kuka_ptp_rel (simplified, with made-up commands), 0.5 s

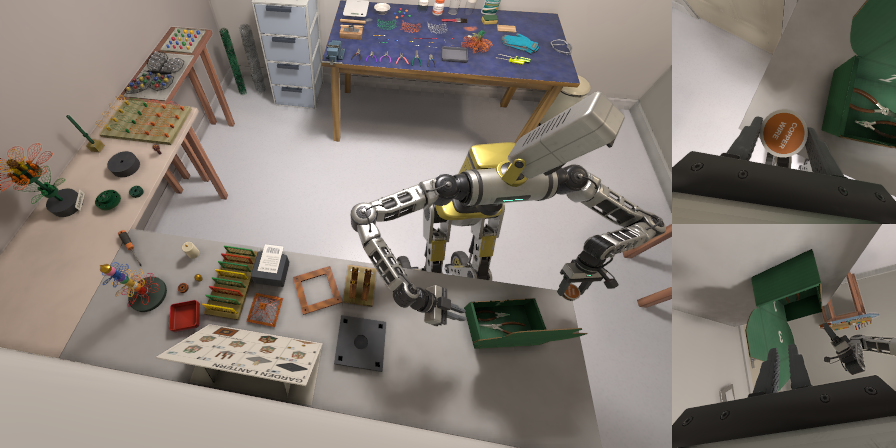R joints 76 79 -77 102 -35 55 -72, 451 -238 195, 25 86 -44, -96 27 0, 14. L joints 65 54 -60 133 66 -99 68, 391 190 124, 36 -1 -93, -4 -100 0, 58. Torso joints 355. Base. Camera 685 -630 1232, -50 2 -86, 8 100 -2

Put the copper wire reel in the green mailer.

R: PTP_REL {A1 -0.42, A2 0.14, A3 -0.11, A4 -0.07, A5 0.85, A6 -0.55, A7 -0.69}
L: PTP_REL {A1 10.89, A2 -24.24, A3 -13.07, A4 -14.94, A5 -2.58, A6 -1.34, A7 11.31}
L: GRIP(54.6)
SET_torso({t1 1.1})
